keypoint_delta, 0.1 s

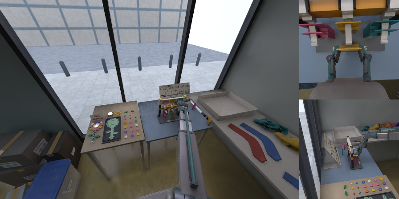R 262 759 761, -10 88 46, 98 0 20, 51. Base. Camera 823, 0 60 80, 100 0 0

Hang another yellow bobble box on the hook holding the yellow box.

R497503515504499499496500497 B500500500
